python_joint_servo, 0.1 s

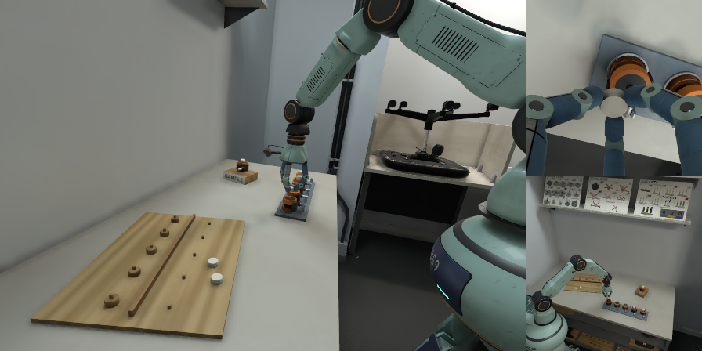R joints 34 47 89 5 40 63, 450 -316 106, -1 1 -100, -20 -98 -1, 21, tips 0 -19 146, 16 9 146, -16 9 146. Torso joints 307. Base. Camera 341 527 391, 23 -93 -29, -96 -26 9
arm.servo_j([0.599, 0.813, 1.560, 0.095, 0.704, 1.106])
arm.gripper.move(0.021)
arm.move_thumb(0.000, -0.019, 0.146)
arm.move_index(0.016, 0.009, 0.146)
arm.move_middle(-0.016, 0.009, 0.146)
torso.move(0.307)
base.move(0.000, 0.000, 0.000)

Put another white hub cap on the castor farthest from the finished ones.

arm.servo_j([0.623, 0.830, 1.529, 0.083, 0.709, 1.095])
arm.gripper.move(0.007)
arm.move_thumb(0.000, -0.014, 0.144)
arm.move_index(0.009, 0.005, 0.143)
arm.move_middle(-0.009, 0.006, 0.143)
